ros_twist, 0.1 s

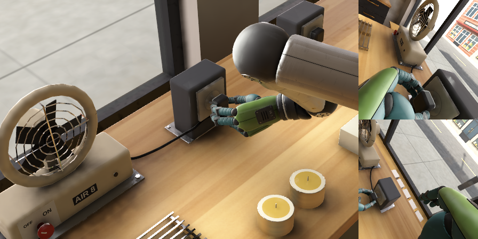R 538 0 1273, 0 0 -100, 92 39 0, 96, tips 15 -12 123, 21 106 124, 4 106 125, -13 107 122, -28 104 102. L 590 155 997, 92 -16 -35, -16 -99 3, 30, tips 16 -23 124, 23 -68 125, 6 -69 125, -10 -43 56, -22 -42 51. Camera -20 945 1771, 54 -56 -63, -77 -64 -8

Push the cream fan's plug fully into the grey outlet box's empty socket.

right_twist: {linear: {x: 0.000, y: 0.000, z: 0.000}, angular: {x: 0.00, y: 0.00, z: 0.00}}
right_gripper: {position: 0.096}
right_thumb: {thumb_x: 0.000, thumb_y: 0.000, thumb_z: 0.000}
right_index: {index_x: 0.000, index_y: 0.000, index_z: 0.000}
right_middle: {middle_x: 0.000, middle_y: 0.000, middle_z: 0.000}
right_ring: {ring_x: 0.000, ring_y: 0.000, ring_z: 0.000}
right_little: {little_x: 0.000, little_y: 0.000, little_z: 0.000}
left_twist: {linear: {x: 0.008, y: 0.003, z: 0.002}, angular: {x: 0.00, y: 0.00, z: 0.00}}
left_gripper: {position: 0.016}
left_thumb: {thumb_x: 0.000, thumb_y: 0.000, thumb_z: 0.000}
left_index: {index_x: 0.000, index_y: 0.000, index_z: 0.000}
left_middle: {middle_x: 0.000, middle_y: 0.000, middle_z: 0.000}
left_ring: {ring_x: 0.000, ring_y: 0.000, ring_z: 0.000}
left_little: {little_x: 0.000, little_y: 0.000, little_z: 0.000}
